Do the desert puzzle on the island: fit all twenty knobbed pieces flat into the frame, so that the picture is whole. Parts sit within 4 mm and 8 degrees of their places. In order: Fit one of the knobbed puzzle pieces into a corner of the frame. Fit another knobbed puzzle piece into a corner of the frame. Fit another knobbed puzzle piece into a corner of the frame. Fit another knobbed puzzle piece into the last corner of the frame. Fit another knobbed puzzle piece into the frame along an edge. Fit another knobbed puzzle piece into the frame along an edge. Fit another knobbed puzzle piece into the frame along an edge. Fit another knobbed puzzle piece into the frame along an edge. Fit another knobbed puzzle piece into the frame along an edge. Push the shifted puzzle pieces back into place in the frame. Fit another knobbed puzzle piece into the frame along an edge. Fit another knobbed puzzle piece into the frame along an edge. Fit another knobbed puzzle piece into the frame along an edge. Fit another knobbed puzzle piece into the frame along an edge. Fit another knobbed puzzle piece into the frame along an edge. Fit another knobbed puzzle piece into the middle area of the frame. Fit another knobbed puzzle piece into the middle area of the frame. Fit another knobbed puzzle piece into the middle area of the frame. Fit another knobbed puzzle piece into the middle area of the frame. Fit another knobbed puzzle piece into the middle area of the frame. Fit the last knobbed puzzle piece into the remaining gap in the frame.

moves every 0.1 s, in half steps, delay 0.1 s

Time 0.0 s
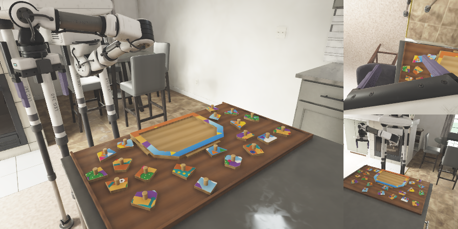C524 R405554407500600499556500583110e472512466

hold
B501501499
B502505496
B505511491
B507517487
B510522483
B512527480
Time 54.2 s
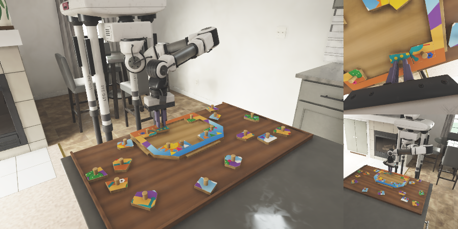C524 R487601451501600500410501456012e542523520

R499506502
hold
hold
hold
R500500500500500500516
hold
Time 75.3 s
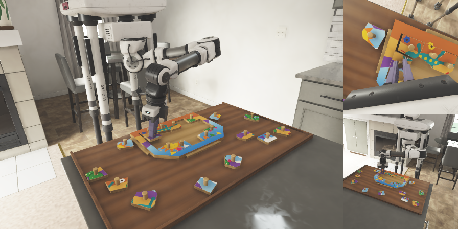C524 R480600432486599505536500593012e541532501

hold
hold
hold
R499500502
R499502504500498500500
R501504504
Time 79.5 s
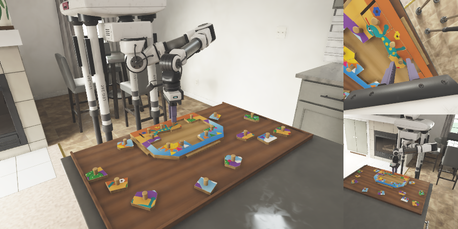C524 R499597458501600500476501597029e541519536

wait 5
R500498500
R503496499
hold
hold
R500502500
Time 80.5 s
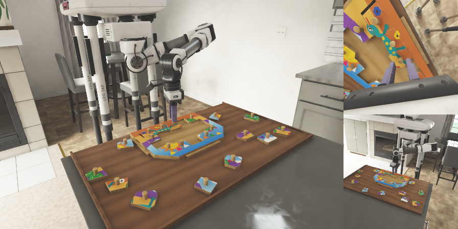C524 R499597458501600500476501597029e541519536

R500512500
R500522500
R503526499
R503522499
R502514501
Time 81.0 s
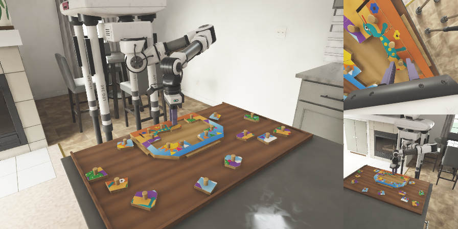C524 R500601457501600500476500597029e541521535

hold
hold
R500500500500500500478
hold
hold
hold
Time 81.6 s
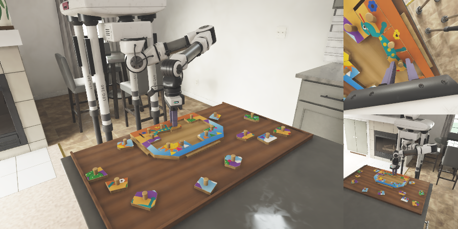C524 R500602458501600500476501597019e542522535

hold
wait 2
R497500497
R495500496
R495500496
R494500498
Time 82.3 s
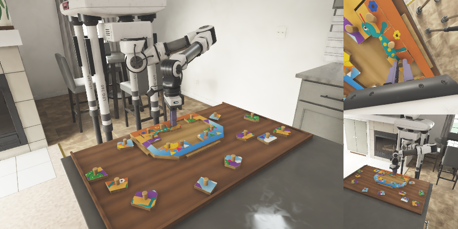C524 R499602457501600500476501597012e542522534

R496500499
hold
hold
R502500501
hold
R502500501
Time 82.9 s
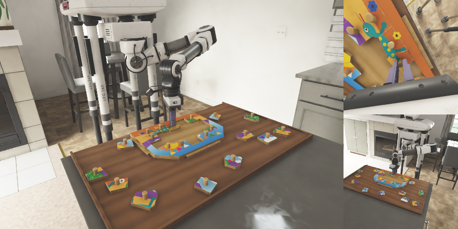C524 R499602457501600500476501597012e542522533

hold
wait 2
R499500502
R499500504
hold
hold
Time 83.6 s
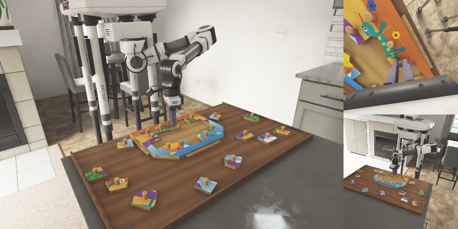C524 R499602457501600499476501597012e542522534

hold
hold
hold
R499500502500500500517
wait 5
R501490498
